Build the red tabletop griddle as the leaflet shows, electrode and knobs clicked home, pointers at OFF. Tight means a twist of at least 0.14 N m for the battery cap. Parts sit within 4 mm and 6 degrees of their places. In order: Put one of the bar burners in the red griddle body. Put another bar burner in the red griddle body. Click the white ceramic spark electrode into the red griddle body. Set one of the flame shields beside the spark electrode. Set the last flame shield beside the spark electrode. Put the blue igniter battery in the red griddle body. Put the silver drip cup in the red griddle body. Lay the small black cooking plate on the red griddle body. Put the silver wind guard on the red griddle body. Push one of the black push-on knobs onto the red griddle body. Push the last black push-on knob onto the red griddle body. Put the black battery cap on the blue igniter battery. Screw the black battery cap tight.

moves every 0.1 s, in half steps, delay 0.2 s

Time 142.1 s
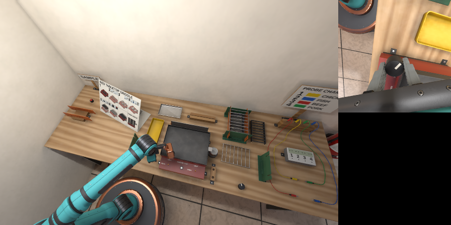C559 R461741313499600501482499598035

R541490484498552499500
R541492484500552500500
R541494484500552500500
R541498484500552500500
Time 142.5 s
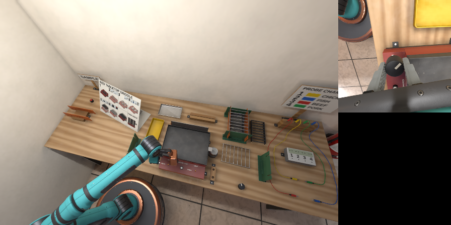C559 R467739311499600500511500599035

R541502484498552499500
R539506483498552499500
R538510485498552499500
R535516486501552498500
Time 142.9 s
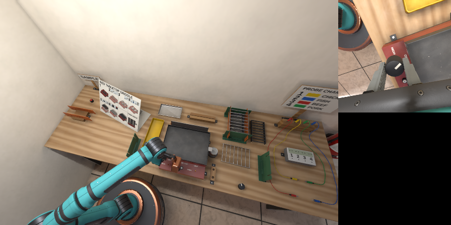C559 R474739309499600500538500593035

R532524488501552498500
R526536488500548500500
R520548490500542500500
R511550494500528500500
